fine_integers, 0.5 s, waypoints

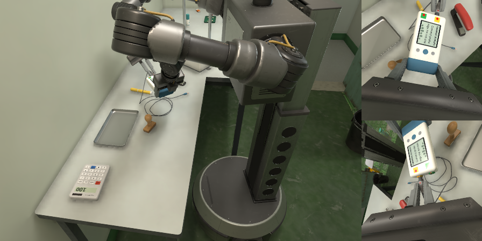R 441 -189 157, -48 34 -81, 86 38 -34, 10. L 385 -42 151, 19 -43 -88, -91 -40 0, 70. Base. Camera 364 815 750, -3 -74 -67, -100 8 -4
44057,-18897,15654,-14684,-20426,25,1032,38457,-4151,15149,23599,-15362,5851,6951,0,0,0

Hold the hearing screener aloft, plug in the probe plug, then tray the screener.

43840,-18431,15677,-14650,-20410,-11,0,38512,-4326,15224,23611,-15219,6019,5956,9,1,-4
